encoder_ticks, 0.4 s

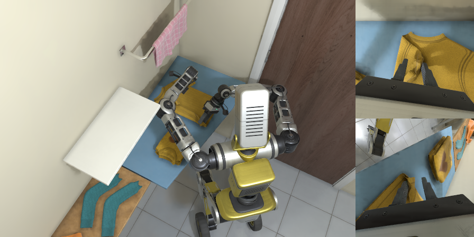R joints 84 18 -83 100 -66 60 -132, 330 118 38, -33 63 -71, -33 62 71, 36. L joints 107 23 -112 72 -92 104 -93, 531 244 36, -3 53 -85, 68 -61 -40, 37. Torso joints 229. Base. Camera -485 447 1554, 49 -11 -86, -23 -97 0
3005,2249,1106,3187,1297,2736,545,36,3260,2308,769,2870,1002,3233,995,37,229,0,0,2048

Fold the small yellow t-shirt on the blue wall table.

3010,2242,1107,3186,1297,2736,552,45,3265,2319,770,2887,1003,3235,999,45,229,0,0,2048
